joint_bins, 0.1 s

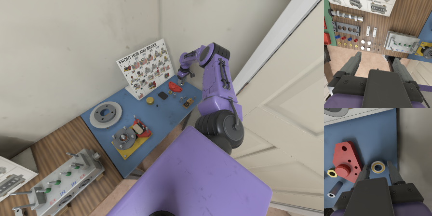R joints 114 55 2 55 -11 -62 -18, 457 -658 21, 0 0 -100, -1 -100 0, 54. L joints 167 -7 -37 99 40 -89 -13, 420 429 379, 0 0 -100, 0 -100 0, 94. Torso joints 755. Base. Head -46 56. Camera 99 -51 659, 39 -40 -83, -72 -70 0

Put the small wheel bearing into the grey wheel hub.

128 128 128 128 128 128 128 146 128 128 128 128 128 128 128 255 128 128 128 128 128 128
